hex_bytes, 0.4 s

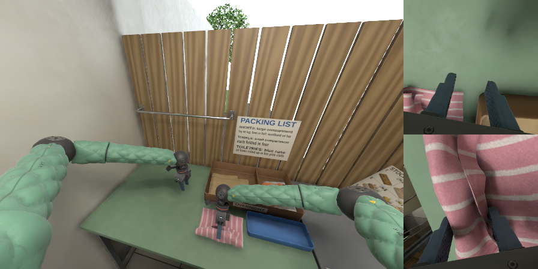R 92 787 394, -12 86 -49, 22 51 84, 47. L -105 669 598, 7 100 -3, 38 0 92, 40. Base. Camera 821, 0 46 89, 100 0 0

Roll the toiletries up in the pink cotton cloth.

8037D284B534802802960800800800800800800A23800800800
